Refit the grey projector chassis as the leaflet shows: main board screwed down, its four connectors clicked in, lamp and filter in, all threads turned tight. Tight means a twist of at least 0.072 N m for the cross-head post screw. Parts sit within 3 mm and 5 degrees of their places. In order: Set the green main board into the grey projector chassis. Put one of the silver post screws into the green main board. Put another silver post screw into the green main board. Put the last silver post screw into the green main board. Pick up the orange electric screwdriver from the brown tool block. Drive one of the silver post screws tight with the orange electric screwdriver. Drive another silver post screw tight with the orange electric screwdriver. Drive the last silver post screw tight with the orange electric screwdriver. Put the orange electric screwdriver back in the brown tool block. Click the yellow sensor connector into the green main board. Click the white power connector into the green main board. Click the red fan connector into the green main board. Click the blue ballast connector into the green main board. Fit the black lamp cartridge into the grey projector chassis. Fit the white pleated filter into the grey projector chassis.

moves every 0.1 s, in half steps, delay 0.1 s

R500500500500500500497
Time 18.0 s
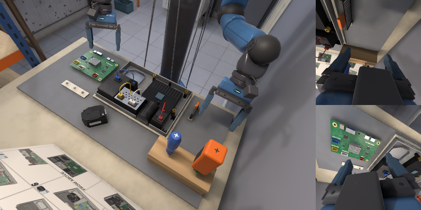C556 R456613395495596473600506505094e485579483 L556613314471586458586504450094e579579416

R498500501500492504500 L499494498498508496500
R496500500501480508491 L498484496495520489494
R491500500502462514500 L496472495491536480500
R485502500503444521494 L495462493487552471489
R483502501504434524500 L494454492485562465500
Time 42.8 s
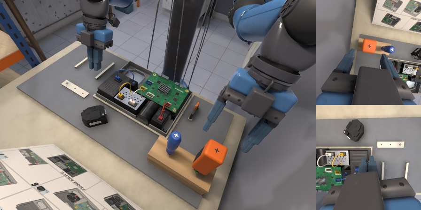C556 R461603356488594468406499534007e482577448 L541577284479591466415500552072e571558374

R607496494500482500500
R608500496499484498500
R608500496499484498500
R608500496499482498500
R608500496502482499500
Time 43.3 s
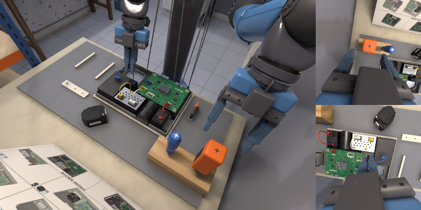C556 R488602355492594467402499521007e487577448 L541577284479591466415500552072e571558374

R608502496502482499500
R608506496499484498500
R606512497499488498500
R602520498499490498500
R598530500
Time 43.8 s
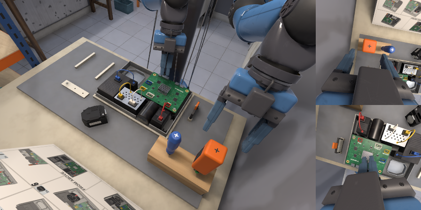C556 R518604353497594466400499506007e495575444 L541577284479591466415500552072e571558374

R590542500500496500500
R574556500
R548556500499500498500
R520546500
R503530501
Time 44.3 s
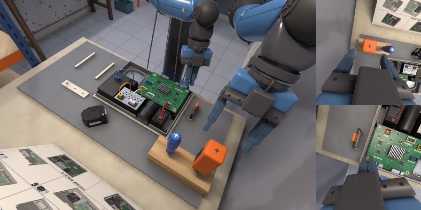C556 R541617353498594466400499503007e502573442 L541577284479591466415500552072e571558374

R498512501
hold
hold
hold
R500504500
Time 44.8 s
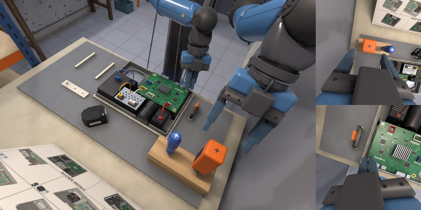C556 R540620353499594466400500503007e502574442 L541577284479591465415500552072e571558374

R499510503
R498510501
R498508496
R500506496
R500506500
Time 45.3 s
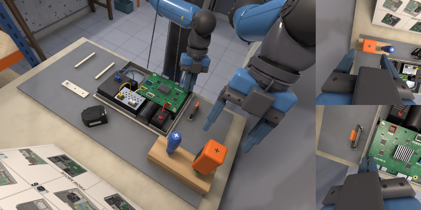C556 R540622353499594466400500503007e502574442 L541577284479591465415500552072e571558374

R501504502
R501504502
R501504502
hold
hold
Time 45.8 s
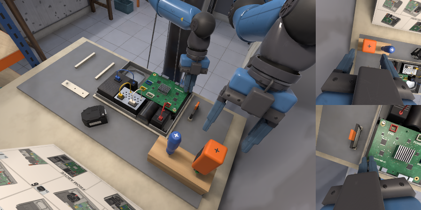C556 R540624353498594466400500503007e502574442 L540577284479591466415500552072e571558374

R503500501500500500510
R503500501500500500506
hold
hold
R500496500 L500502500
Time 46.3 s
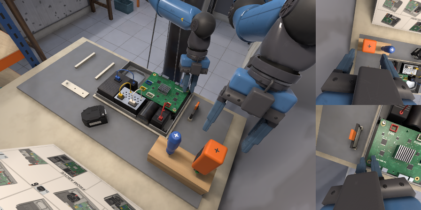C556 R540624353498594466400499503017e502574442 L541577284479591466415500552072e571558374

R498482501 L498512496
R492466501 L493528490
R464456503 L487552480
R434448503 L482570473
R415446505 L482568475
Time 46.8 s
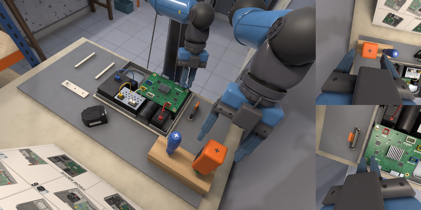C556 R535616354499594466400500503013e501574443 L539586281479591466415500552072e571557374

R407450506 L487558480
R402458506500504500500 L489544485
R398466508500508500503 L493530490
R397476509501512502500 L498512495
R394486508501514502500 L499502498
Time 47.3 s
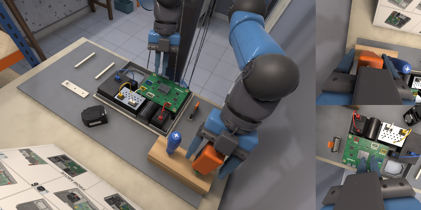C556 R508604355498594466400500507013e492577448 L536599276479592466415500552072e569556373

R392494508500514500500
R390498509500516500500
R391500507499518503500
R391500507499518503500
R392500508501518502500
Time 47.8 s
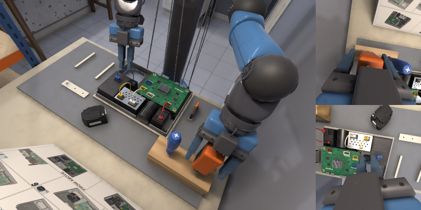C556 R478603358493594467402500522016e486578451 L535599276479591466415500552072e569555373

R392500508500516500503
R392502508500516500500
R394508508501516502500
R397518509501514502500
R399530510499510503500
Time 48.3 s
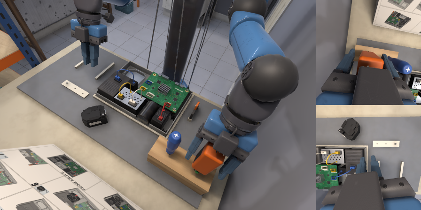C556 R449604360488594468407500536019e479577450 L535599276479591465415500552072e569555373

R404542510499506503500
R410552509
R418562508500502500500
R430570505
R454576501
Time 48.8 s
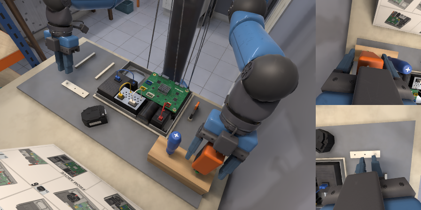C556 R422620363487594469408500540019e471576449 L535599276479591465415500552072e569555373

R479576498
R497558497
R501536497
R502516499
hold
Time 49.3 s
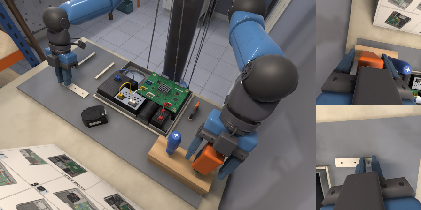C556 R419634362486594469408500540019e470576448 L535599276479591466415500552072e569555373

hold
R503502501
R503504503500500500480 L501500502500500500460
L501500502500500500460
L500500500500500500460
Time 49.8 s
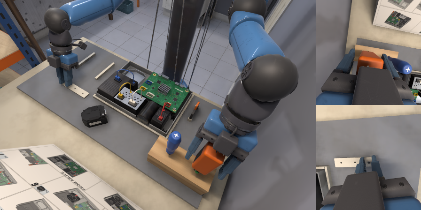C556 R419635363486594469408500540019e470576448 L535599276479591466415500552072e569555373

L500498500
hold
L500500500500500500460
L500500500500500500460
L500500500500500500490
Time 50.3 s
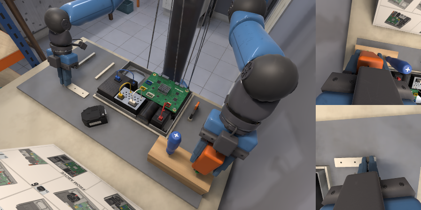C556 R419634363486594469408500540008e471576448 L535599276479591466415500552046e569555373

R500498500 L500498500500500500490
R500486500 L500488500500500500490
R502468499 L500472500
R518446501 L500444500
R537430505 L501422502
R550422509 L502412504
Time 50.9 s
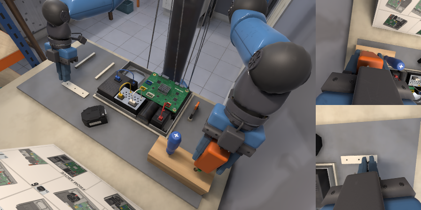C556 R422626362486594469408500540008e471576449 L535591276479592466415500552046e569555372

R556420508 L504416509
R565426508 L517442543
R572438510 L529472581498500501500
R584452513500504500500 L530490603
R593466513500506500500 L526496609
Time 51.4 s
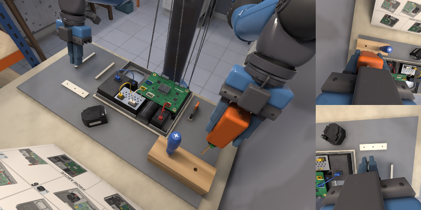C556 R439606365486594469409500541008e477578452 L540576288478591464415500552046e570558375

R596482514500506500500 L519502607
R596492514499506498500 L513508599
R598500514501506497500 L506508574
R597502512502506499500 L503504547
R596502510500508500500 L503502523
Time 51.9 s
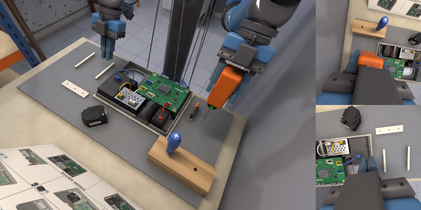C556 R469603369483594470412499547008e485579459 L544577313478591464415500552046e575571395

R597504512499508498500
R598510514
R596516514500504500500
R592528516
R587540514501502497500
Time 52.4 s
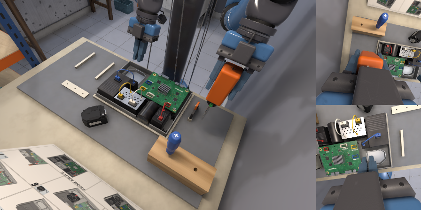C556 R496607372481594471415499552008e488580462 L544577314478591465415500552046e575572396

R570552510
R550558509
R526552504
R509536500
R501518502
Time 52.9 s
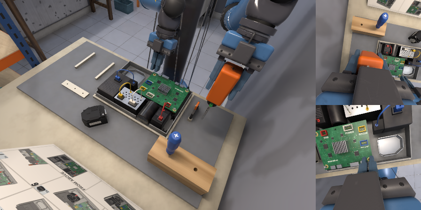C556 R508619374482594471415500552008e489580463 L544577314478591465415500552046e575572396

hold
hold
R500500500
hold
hold
R500502500505500498500
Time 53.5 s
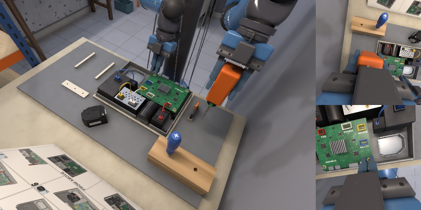C556 R508621374482594471415500552008e489580464 L544577314478591465415500552046e575572396

R499506498511500495500
R497508497510500498500
R496508495
R497506499500500500500
R501504502
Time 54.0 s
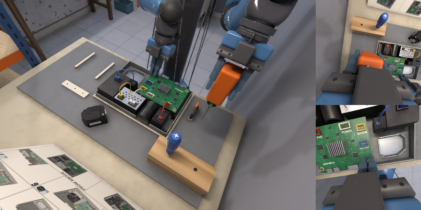C556 R507623373484596477415498552008e490579461 L544577314478591465415500552046e575572396

R501504502 L499496503
R501506502
hold
hold
R500502500500500500510
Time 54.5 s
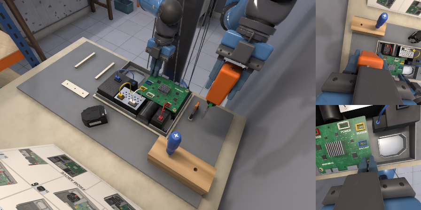C556 R507624373484596476415499552007e489579461 L544577314478591465415500552046e575572396

R501502502500500500505
hold
hold
R504498498 L500498504
R502486499 L495498513
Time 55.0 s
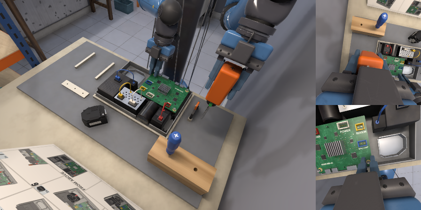C556 R507624373484596476415499552012e489579461 L544577314478591465415500552046e575572396

R496472500 L486498528498502501500
R467464499500496500500 L473498553496502502500
R434464503498494501500 L462500576495502502500
R414468503496492500500 L454500588493504503500
R407470502496492502500 L451500592495506502500
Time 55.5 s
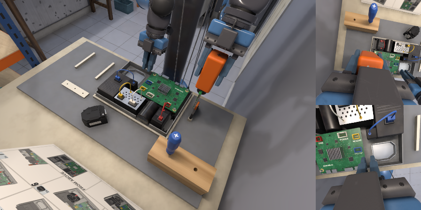C556 R495616373485596474413500548012e487580464 L536578330476589461416501554046e575576409

R404470501496492502500 L450500590497510503500
R406472500496490502500 L449504588497514503500
R405472498497490503500 L446506585500520500500
R406472500497492503500 L443508584502526499500
R409472501496492502500 L441508583504530498500
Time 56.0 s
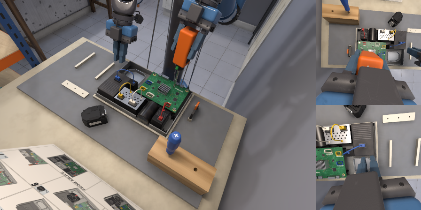C556 R468608373487594470409500541012e485580465 L521579354469588464425501566046e578579423

R415474501498494501500 L441510579505532498500
R436480500499496503500 L442514567507526495500
R461488500499496503500 L447520552506518493500
R482494499 L458518534507508495500
L470512522505502496500
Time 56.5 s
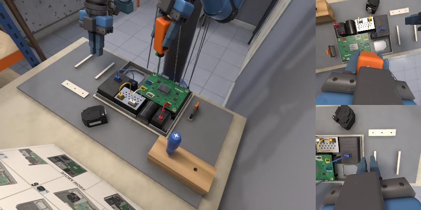C556 R453603373488594468407500536012e482580462 L507584371468591474440501580046e576579425

L485506511
hold
hold
hold
L503502503501502502500
L506506504499502503500
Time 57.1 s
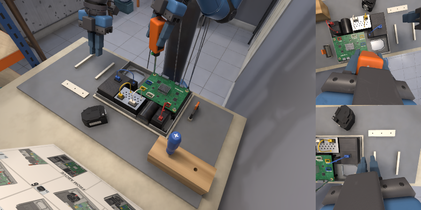C556 R453603373487594468407500536012e482580462 L505585372468592475440501580046e575579425

L505506502
L503508503
L501510502
L499514503
L500520500
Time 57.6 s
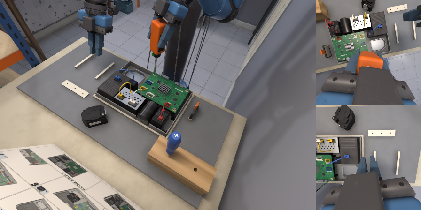C556 R454603373487594468407500536012e482579462 L506586373467591474440501580046e577579426

L499524498
L500526496
R498502496
hold
hold
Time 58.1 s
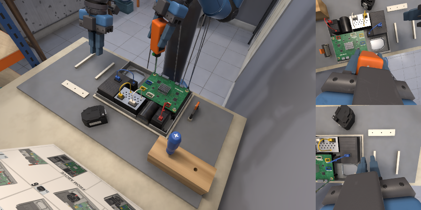C556 R454603374487594468407500536012e483579462 L506587373468591475440501580046e577579426

hold
hold
hold
L498524495
L497524497
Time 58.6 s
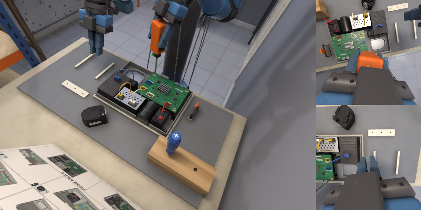C556 R454603374487594468407500536012e483580462 L506587373468591474440502580046e578580426

hold
hold
hold
L497524497
hold
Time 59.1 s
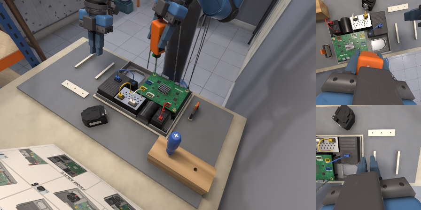C556 R454603374487594468407500536012e483580462 L506587373466591474441501580046e578580427

hold
hold
hold
hold
hold
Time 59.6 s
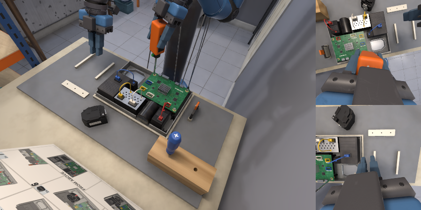C556 R454603374487594468407500536012e483580462 L506587373467591476441500580046e577579426

L498522495
L497522497
hold
hold
hold
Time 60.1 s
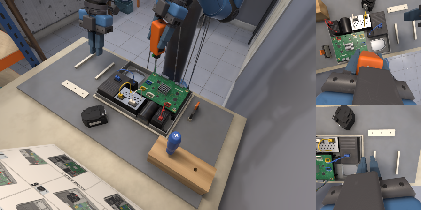C556 R454603373487594468407500536012e483580462 L506587373467591474440501580046e578580427

hold
hold
L499524498
hold
hold
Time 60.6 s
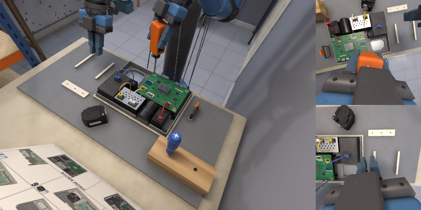C556 R454603374487594468407500536012e482580462 L506587373466591474440501580046e578580427

hold
hold
hold
hold
hold
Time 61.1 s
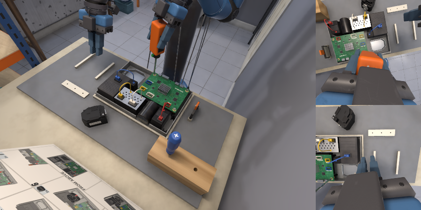C556 R454603374487594468407500536012e483580462 L506587373466591474440501580046e578580427

hold
hold
hold
hold
hold
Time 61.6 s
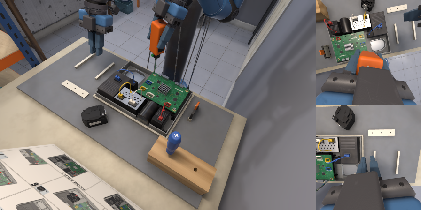C556 R454603374487594468407500536012e483580462 L506587373466591474440501580046e578580427

hold
L501526497
hold
hold
L499526498
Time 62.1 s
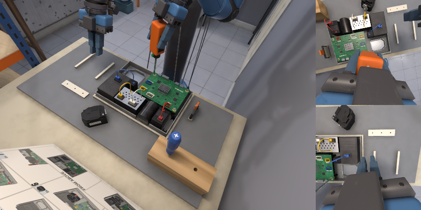C556 R454603374487594468407500536012e483580462 L506587373466590474440501580046e578580427

hold
hold
hold
hold
hold
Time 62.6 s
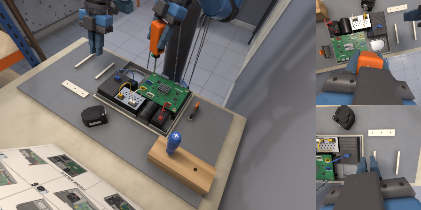C556 R454603374487594468407500536012e483580462 L506587373466591474440501580046e578580427

hold
hold
hold
hold
hold
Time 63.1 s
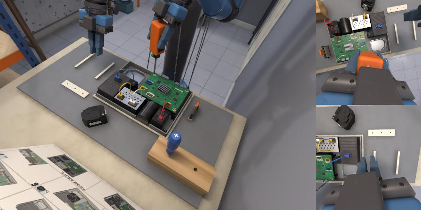C556 R454603374487594468407500536012e483580462 L506587373466591474440501580046e578580427

hold
hold
hold
hold
hold
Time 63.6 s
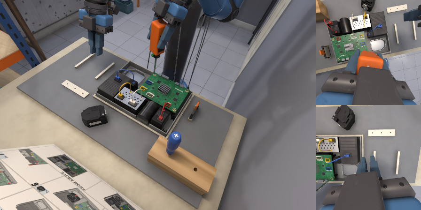C556 R454603374487594468407500536012e483580462 L506587373466591474440501580046e578580427

hold
hold
L501522497504490498500
L503516497504480498500
L501500497503486497500
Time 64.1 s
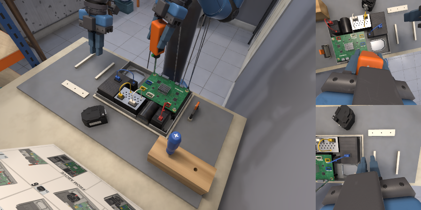C556 R454603374487594468407500536012e483580462 L506587373467591473438501578046e578580427

L499486498
L494480496500508500500
L492484497501518502500
L498492501500514500500
L501496502
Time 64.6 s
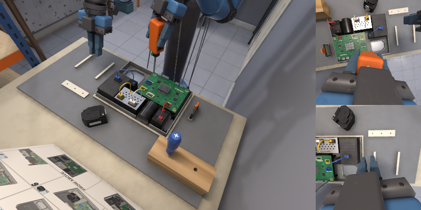C556 R453603373487594468407500536012e482580462 L505585372468591475439500580046e575579424

hold
hold
L503502503
L507508506502500499500
L505510507
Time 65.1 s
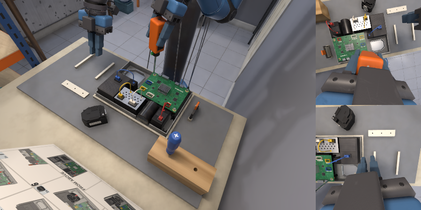C556 R453603373487594468407500536012e482580462 L505585372468591475440501580046e576579425

L503510503
L501510502
L500510500
L500510500
L500512500
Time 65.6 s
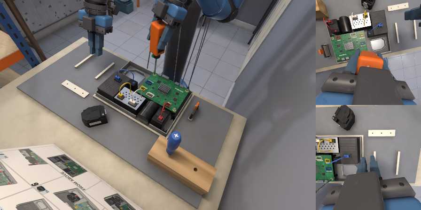C556 R453603373487594468407500536012e482579462 L506588373468592476440500580046e577579426

L500516500
L500518500
hold
hold
hold
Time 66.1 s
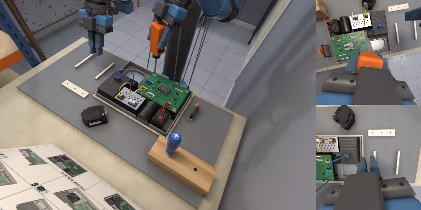C556 R454603373487594468407500536012e483579462 L506588373468591475439500580046e578579427

hold
hold
hold
hold
hold
